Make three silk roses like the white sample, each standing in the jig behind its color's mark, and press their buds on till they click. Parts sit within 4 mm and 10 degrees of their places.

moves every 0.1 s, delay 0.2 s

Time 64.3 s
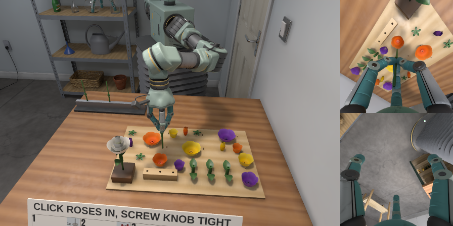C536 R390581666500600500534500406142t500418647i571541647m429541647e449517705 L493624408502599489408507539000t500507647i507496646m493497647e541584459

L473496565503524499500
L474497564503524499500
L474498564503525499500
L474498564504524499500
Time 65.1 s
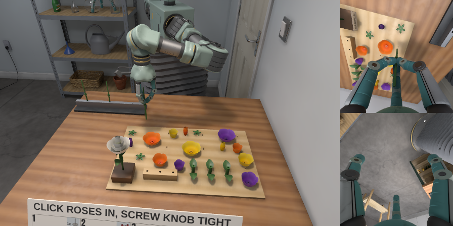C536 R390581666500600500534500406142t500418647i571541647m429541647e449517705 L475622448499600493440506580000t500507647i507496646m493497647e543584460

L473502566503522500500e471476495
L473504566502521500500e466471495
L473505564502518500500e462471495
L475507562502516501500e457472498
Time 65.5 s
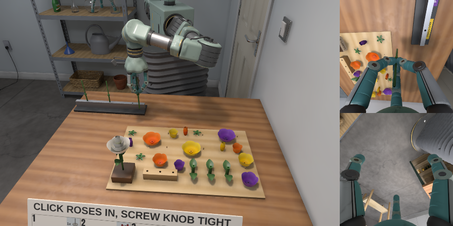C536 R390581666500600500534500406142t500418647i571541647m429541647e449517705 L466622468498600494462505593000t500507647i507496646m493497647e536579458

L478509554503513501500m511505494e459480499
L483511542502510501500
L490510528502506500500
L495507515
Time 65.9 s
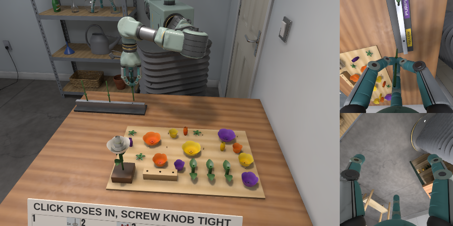C536 R390582666500600500534500406142t500418647i571541647m429541647e449517705 L458624485497600495478504597000t500507647i507496646m493497647e523570457

hold
hold
L501499501
hold
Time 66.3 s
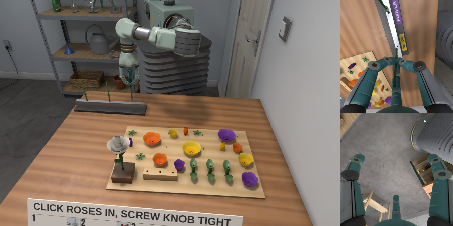C536 R390582666500600500534500406142t500418647i571541647m429541647e449517705 L455627492497600497483503598000t500507647i507496646m494496647e517568457

hold
hold
L501499500
L502499499
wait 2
L501499500
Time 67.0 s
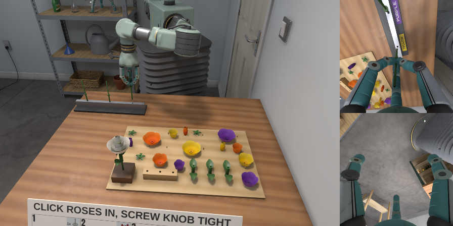C536 R390582666500600499534499406142t500418647i571541647m429541647e449517705 L455627492497600497483502598000t500507647i507496646m494496647e517568457

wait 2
L500505502
L499511503
L499515503
L500514502
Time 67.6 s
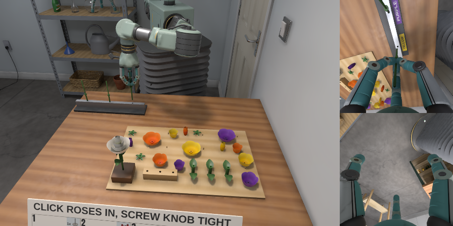C536 R390582666500600499534500406142t500418647i571541647m429541647e449517705 L455628492497600497483502598000t500507647i507496646m494496647e517568457

L500512501
L501511501i491506494m511506493
L501508500
hold
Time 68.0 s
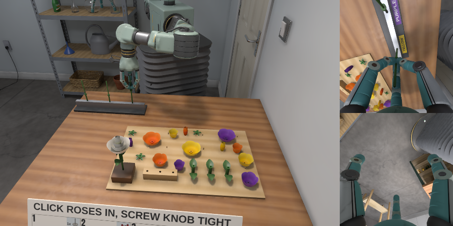C536 R390582666500600500534500406142t500418647i571541647m429541647e449517705 L455633492497600497483502598000t500507647i507496646m494496647e516570456

hold
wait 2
L501504501
L500510501
L500515501
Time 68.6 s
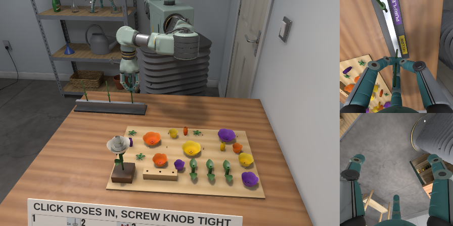C536 R390582666500600499534499406142t500418647i571541647m429541647e449517705 L455635492497600497483502598000t500507647i508496646m494496647e516571456

L500516500
L501512500
hold
hold
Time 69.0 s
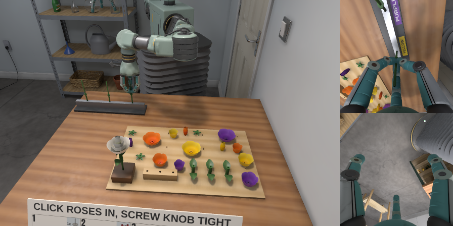C536 R390582666500600499534499406142t500418647i571541647m429541647e449517705 L455639492497600497483502598000t500507647i508496646m494496647e515572456

hold
hold
Lt500496498i495503498m505503497
Lt500500499i499500500m501500500
Lt500502500i501499500m499499500
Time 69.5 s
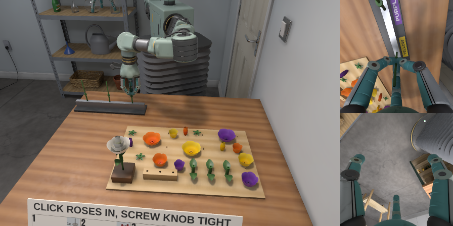C536 R390582666500600499534499406142t500418647i571541647m429541647e449517705 L455641492497600497483502598000t500508647i508496647m493496647e515573456

Lt500503500i502499500m498499500
Lt500504500i503498499m497498499
Lt500508500i507496500m492496500
Lt500509500i508496500m491495500
hold
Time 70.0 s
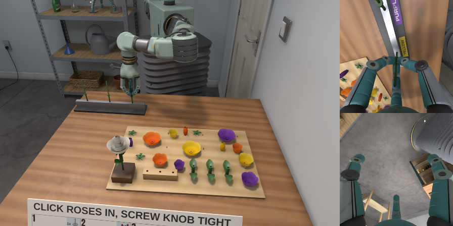C536 R390582666500600499534499406142t500418647i571541647m429541647e449517705 L455641492497600497483502598005t500511647i510495646m492495647e515573456

Li503498500
hold
L501493501
L501483501
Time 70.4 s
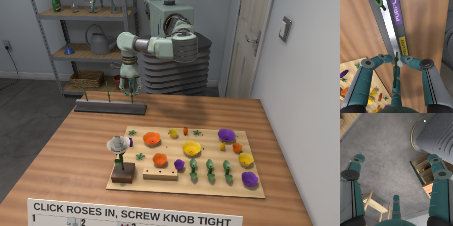C536 R390582666500600499534500406142t500418647i571541647m429541647e449517705 L455641492497600497483502598023t500520647i517491646m483490647e515573456

L500468500
L500452500
L505445492
L514448480500498500500
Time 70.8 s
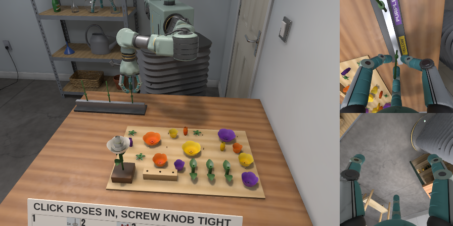C536 R390582666500600500534500406142t500418647i571541647m429541647e449517705 L455635492497600497483502598023t500520647i517490646m483490647e516572456

L525462464500496500500
L534478451500494500500
L538491443499494500500
L540499440499493500500
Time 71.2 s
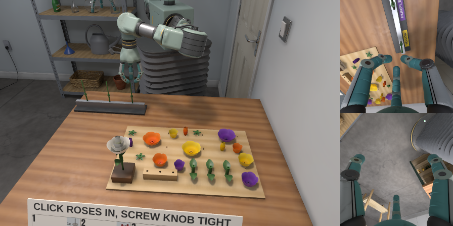C536 R390582666500600499534499406142t500418647i571541647m429541647e449517705 L459620485496600497480502598023t500520647i517490646m483490647e522569457

L540503439499492500500
L540505439498491500500
L540507440498490500500
L541508440498490500500
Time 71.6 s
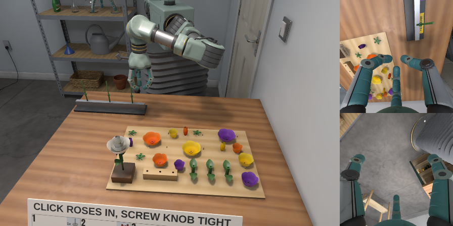C536 R390581666500600499534499406142t500418647i571541647m429541647e449517705 L471619466495600497473502596023t500520647i517490646m483490647e538580458

L541510440498490500500
L541510439498490500500e526509511
L541512439498489500500e523500510
L540512439498489500500e519494508
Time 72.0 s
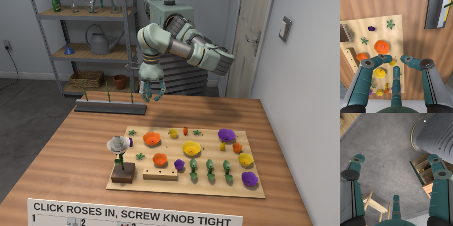C536 R390581666500600499534499406142t500418647i571541647m429541647e449517705 L484622447495600496463502593023t500520647i517490646m483490647e549589462

L540513439498489500500
L540514440498490500500
L540515440498490500500
L539517441498491500500
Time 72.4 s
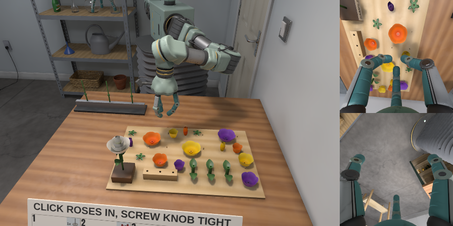C536 R390582666500600500534500406142t500418647i571541647m429541647e449517705 L497626427495600495452502588023t500520647i517490646m483490647e556589465

L538519442498491500500e492500497
L538522442497492500500e487499493
L536525444497492501500e482499491
L534529448498493500500e478495491
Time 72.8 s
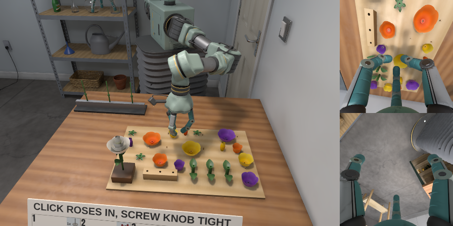C536 R390581666500600500534500406142t500418647i571541647m429541647e449517705 L509632409495600493443503582023t500520647i517490646m483490647e556588465

L528529457498494500500e476494490
L520527470498496500500e480496492
L513521483
hold
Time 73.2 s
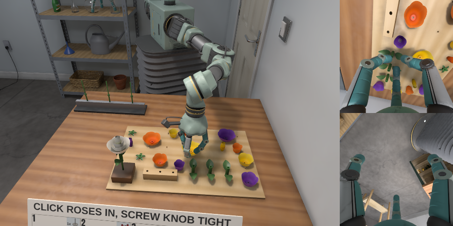C536 R390581666500600500534500406142t500418647i571541647m429541647e449517705 L519642392495600492437503577023t500520647i517490646m483490647e550587462

L503504498
hold
hold
hold
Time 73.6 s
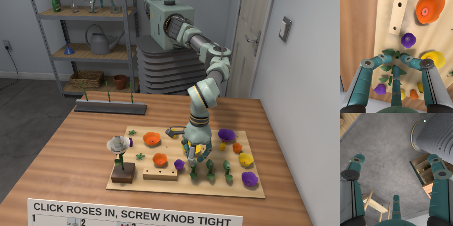C536 R390581666500600500534500406142t500418647i571541647m429541647e449517705 L522646389495599491436504577023t500520647i517490646m483490647e547587461

hold
hold
L500498502
hold
L500498502
L500498502
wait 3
L502504501
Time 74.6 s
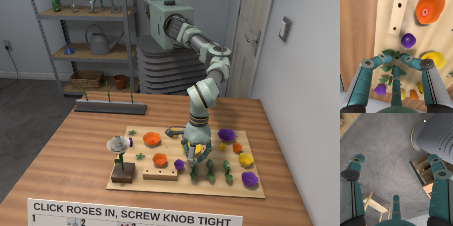C536 R390581666500600500534500406142t500418647i571541647m429541647e449517705 L521646389495599491436504577023t500520647i517490646m483490647e547587461

L502511501
L502517501
L502519501
L501517501
L501514501
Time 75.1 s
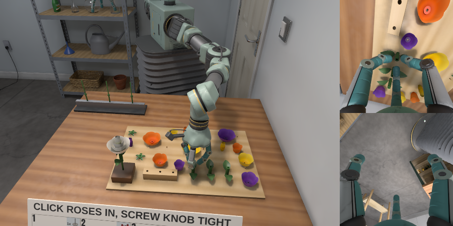C536 R390581666500600500534500406142t500418647i571541647m429541647e449517705 L522649389495599491436504577023t500520647i517490646m483490647e547587461

hold
hold
hold
hold
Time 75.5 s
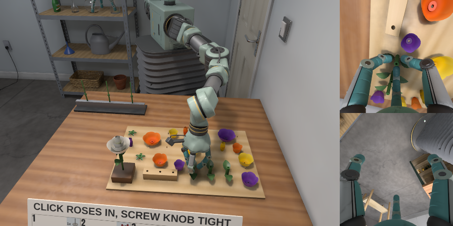C536 R390581666500600500534500406142t500418647i571541647m429541647e449517705 L522655389496599491436504577023t500520647i517490646m483490647e547587461

Lt500495500i496502500m505502500
hold
Lt500495500i496502500m505503500
Lt500495500i496502500m505503500
Lt500495500i496502500m505503500
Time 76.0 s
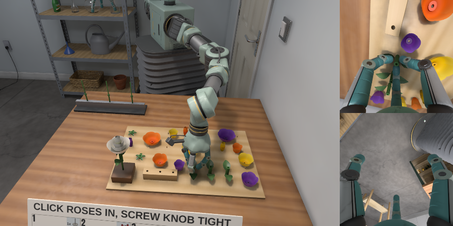C536 R390581666500600500534500406142t500418647i571541647m429541647e449517705 L522655389495599491436504577016t500516647i514492646m486492647e547588461

L501499502t500495500i496502500m505503500
Li496503500m505503500
Lt500497498i497502498m504503497
Lt500494496i493504495m508505494
